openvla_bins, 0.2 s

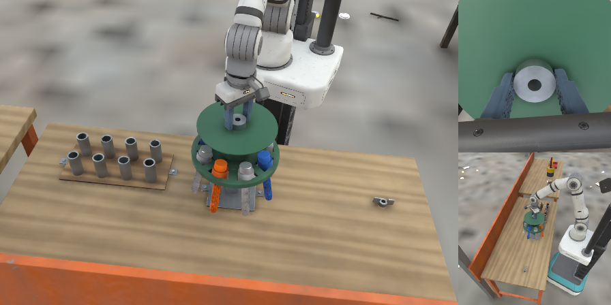R 21 -81 1065, -4 69 72, -81 40 -43, 44. Base. Camera 992, 4 -69 -72

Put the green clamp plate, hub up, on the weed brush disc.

128 129 129 128 128 128 71 128 128 128
